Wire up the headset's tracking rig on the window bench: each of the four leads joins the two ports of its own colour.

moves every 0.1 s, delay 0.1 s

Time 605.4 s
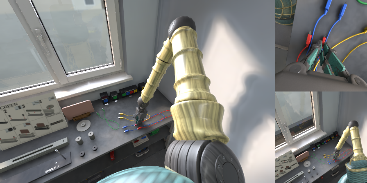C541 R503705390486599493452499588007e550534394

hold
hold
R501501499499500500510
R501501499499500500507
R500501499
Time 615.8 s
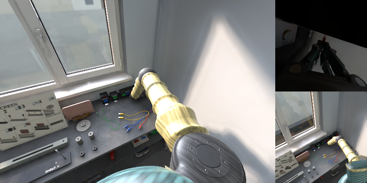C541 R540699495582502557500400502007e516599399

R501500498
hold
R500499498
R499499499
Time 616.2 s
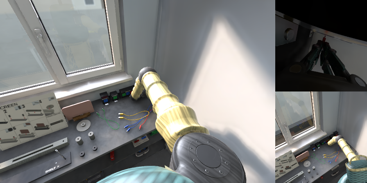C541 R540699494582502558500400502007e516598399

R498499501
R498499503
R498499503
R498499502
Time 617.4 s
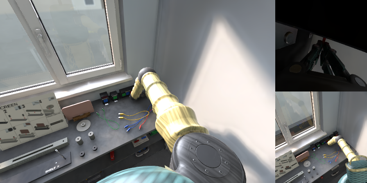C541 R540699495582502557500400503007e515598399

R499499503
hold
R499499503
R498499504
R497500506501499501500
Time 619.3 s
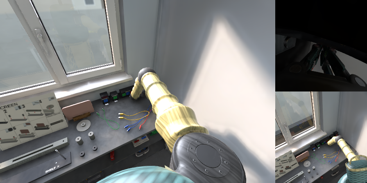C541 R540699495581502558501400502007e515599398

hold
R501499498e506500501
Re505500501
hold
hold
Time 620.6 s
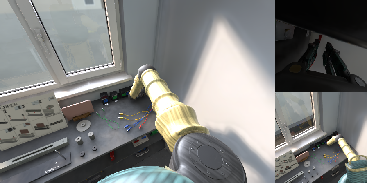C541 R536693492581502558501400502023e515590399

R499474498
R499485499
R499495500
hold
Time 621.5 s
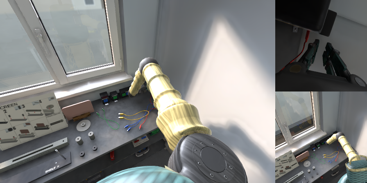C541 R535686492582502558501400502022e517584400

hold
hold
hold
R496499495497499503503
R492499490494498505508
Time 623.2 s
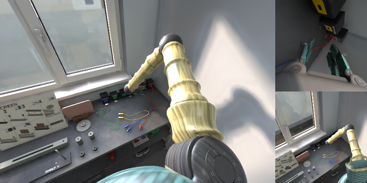C541 R513687466550563559534422553051e544551399

R476499471489489510500e526489495
R475499469488488509500e523491495
R474500467486488507500e518491495
R474500466484489505500e512492496
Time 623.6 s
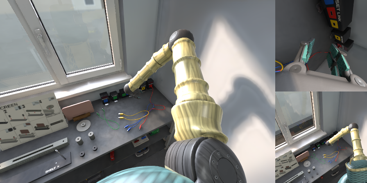C541 R501686452528580553534440573051e556546397

R474499467484489505500e509494497
R475500468484489506500e510495497
R476500470485490507500e509499498
R477500471485490507500e512501498
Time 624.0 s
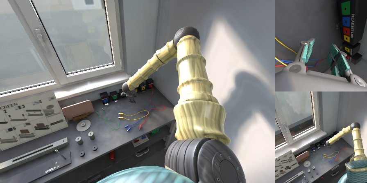C541 R490686438513592537524461589051e560543395

R478500472486489508500e514503498
R479499473486489509500e515506498
R479499473486490510500e515510499
R480500474487490510500e517511499
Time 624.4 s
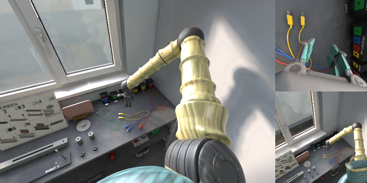C541 R481686427499598520514480597051e564544395

R481502476488491510500e515515500
R484506479490492509500e512518501
R491513487494495506500
R497518495
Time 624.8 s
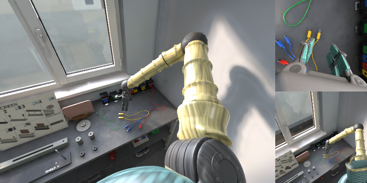C541 R472688416482598501501499600051e570552395

R499514499
R500505500
hold
hold
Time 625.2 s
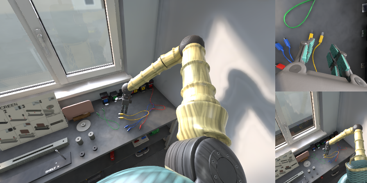C541 R472692415482598500501500600051e568553396

hold
hold
R500500500
R500500500
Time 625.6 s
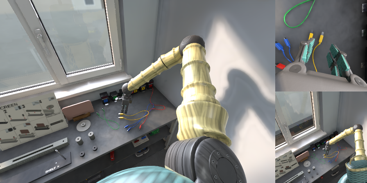C541 R472692416481598500501500600051e568553396

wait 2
R498509496500504500485
R498518493500509501476
R498522493500509500500e488507504
R497521495500506500487
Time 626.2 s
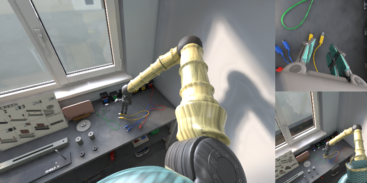C541 R472696414481598501507500600037e565554397

R497519497
R498515499500501500500
R498509499
hold
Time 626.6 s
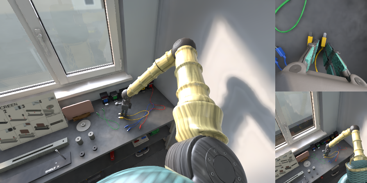C541 R471705413481598502513500599024e559557399

hold
R500501500500501501500
R500501500500502501490
R500501500500502500490
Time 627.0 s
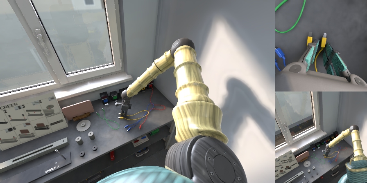C541 R471705413481598503514500599024e559557399

R500501499500501500490
R499501499500500501486
hold
R500500500
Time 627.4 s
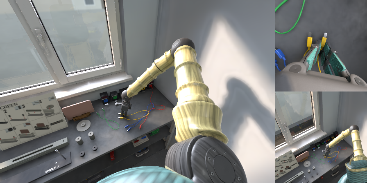C541 R471705413481598503515500599011e559557399

hold
hold
R501489502500501499500
R503479505502502497500e507489497
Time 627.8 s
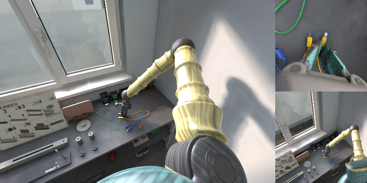C541 R471705413481598503515500599011e560556398

R509478511505504493500
R515484517507507488500
R517488522509509486500
R517489524510510485500
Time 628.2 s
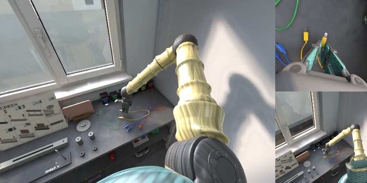C541 R475697418491599510521492598011e558551398

R519488524511510485500e476484499
R519487523511509486500e477487499
R519489523512509487500e474488499
R518489524512509487500e471491500
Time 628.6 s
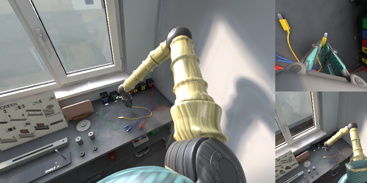C541 R483692428513596524531473591011e549544397

R519491525513509486500e470494500
R519492525513509487500e469497500
R520495525514508488500e469501500
R519496524514508488500e469505501
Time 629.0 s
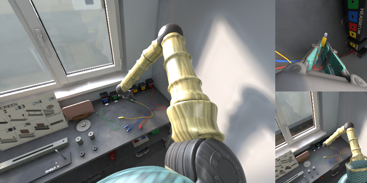C541 R492688439535586537535451580011e538541397

R519498525515508488500e468509501
R519499525515507488500e467512501
R519502525515506488500e468517501
R519503525516506489500e469520501
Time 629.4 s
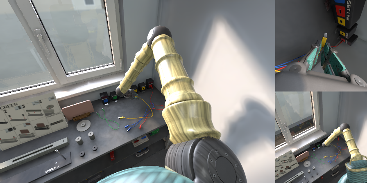C541 R501688451555567550533427561011e522546397

R518504524516506489500e470525501
R518504524516505489500e471529501
R518505524516505490500e473530500
R518506524517504490500e476535500
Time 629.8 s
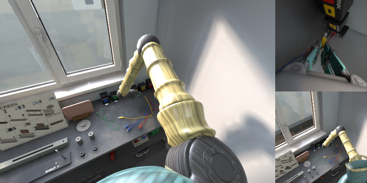C541 R509689461568547557525413542011e513554398

R518506524517503490500
R518506523517502490500
R517506523516502490500
R515508520515502491500
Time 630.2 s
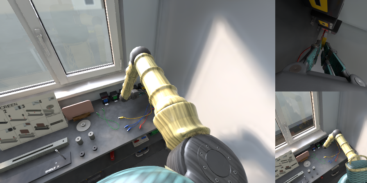C541 R518692473577519561512402515011e501574397

R510514513510501494500e492539497
R504519505e497530498
R501513500
R500504499501499500500
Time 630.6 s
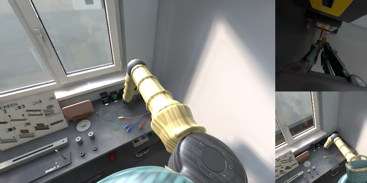C541 R521697478579506561505400503011e499586396

hold
hold
hold
hold
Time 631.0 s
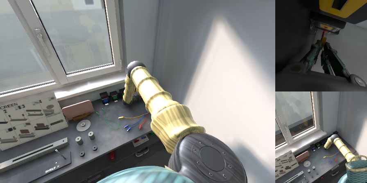C541 R521698478578505562505400502011e499587396

hold
R501498499
hold
R500499500
hold
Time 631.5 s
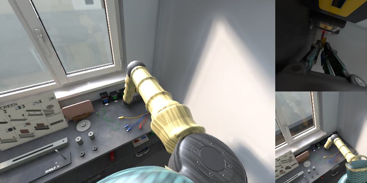C541 R521698478578505562505400502011e499587396

hold
R497501503500501497500
R495503507499501495500
R496503506
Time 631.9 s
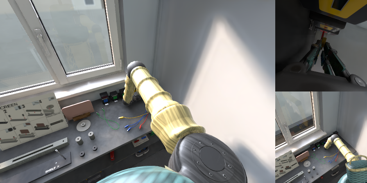C541 R521699479579503561502400502011e497590395

R498501503
R498499502
R498499502
R498499503
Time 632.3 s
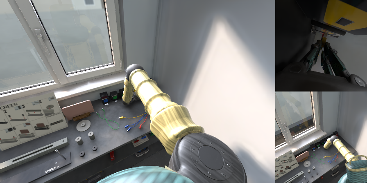C541 R520699481579502561501400503011e497592395

R498499503
R499499502
hold
hold
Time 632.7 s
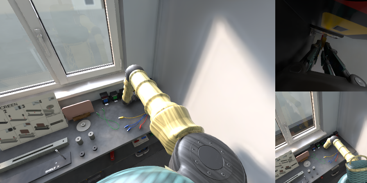C541 R519699482579502561501400503011e497592395

R499499501
R499499502
hold
hold
R498500503501499500500
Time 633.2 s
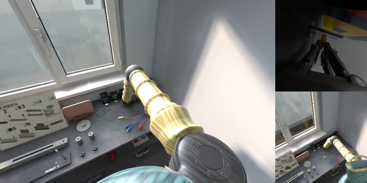C541 R519699483579502561501400503011e496592395

R497500505
R497500506501500500500
R497500507
R496500508
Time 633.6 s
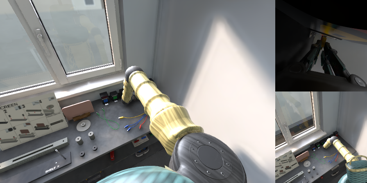C541 R518699484580501560501400502011e496595395

R496500509
hold
hold
R499499503
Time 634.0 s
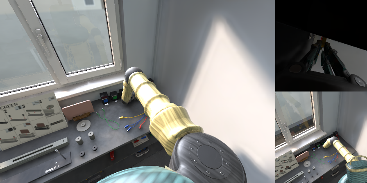C541 R518699485580501560501400501011e495595395

R501499501
R501499499e504496502
R501499498
hold
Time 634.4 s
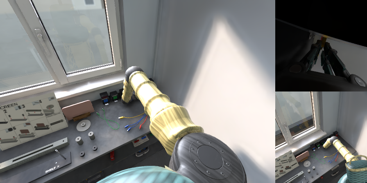C541 R518699484579502561501400502011e497594394

hold
R499500498500500500510
R498499498500500500511
R493498495
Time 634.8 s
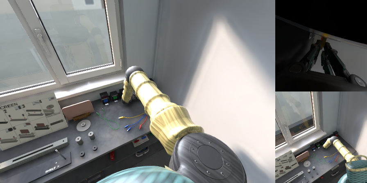C541 R518699484579502561501400502019e497594394

R489495492500500500505
R490485491
R493473494e501472503
R496469497
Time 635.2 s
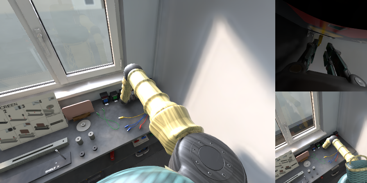C541 R515695481579502561501400502027e495590394

R500474499
R500485500
hold
hold
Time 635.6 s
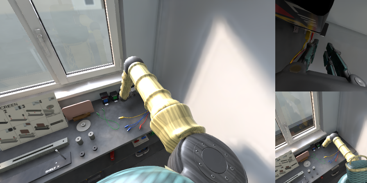C541 R514686481579502561501400502027e496580395

hold
R496499493496499501503
R492499486490499503509
R489499480486499505500e512471503
